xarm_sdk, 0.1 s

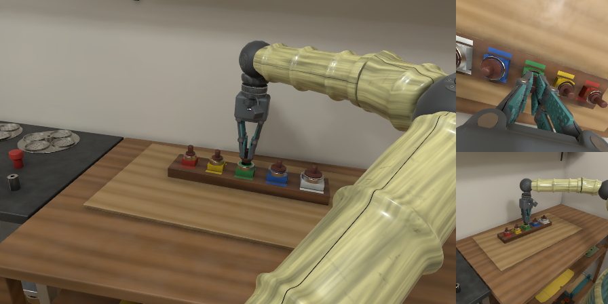R 804 -251 109, -1 0 -100, 4 100 0, 10. Base. Camera 15 -314 461, 90 13 -42, 18 -98 7
arm.set_servo_cartesian([804.4, -251.4, 108.5, -179.9, -0.4, 177.8])
arm.set_gripper_position(72)
base.move(0.0, 0.0, 0.0)

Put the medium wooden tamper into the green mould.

arm.set_servo_cartesian([804.8, -250.8, 104.1, -179.9, -0.3, 177.8])
arm.set_gripper_position(54)
